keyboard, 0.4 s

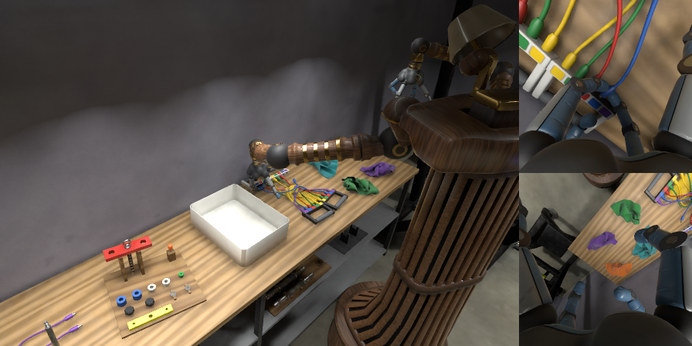R 795 643 1748, 0 100 0, -69 0 72, 163, tips 0 -148 155, 79 1 179, 0 35 132, -80 0 179. L 64 1151 1636, 12 99 11, 68 0 -74, 163, tips 0 149 155, 13 8 176, 0 -34 132, -15 4 177. Base. Camera 1170, 3 54 84, 100 -5 0

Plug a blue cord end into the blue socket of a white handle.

R> x1 L> d2 s2
